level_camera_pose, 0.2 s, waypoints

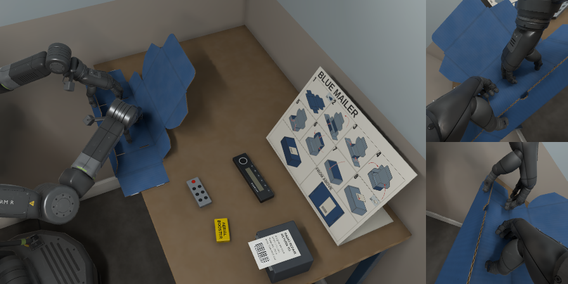R -277 1064 896, 4 100 1, -14 0 99, 65, tips 15 8 124, 21 88 125, 4 87 125, -12 89 122, -27 90 109. L -359 1013 979, -3 100 -1, -96 -3 -26, 62, tips 15 -10 125, 21 -87 125, 4 -87 125, -13 -88 121, -28 -89 109. Base. Camera 1941, 0 78 62, 100 0 0
R431766474504600501486500599065t500500500i500500500m500500500r500500500l500500500 L410753495497600499404497474062t500500500i500500500m500500500r500500500l500500500 B500500500

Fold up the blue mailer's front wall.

R431770473503600500486500599065t500500501i500499500m500501500 L408755497489599495405488472067t499503500i500499500m500499500r500499500l500499500
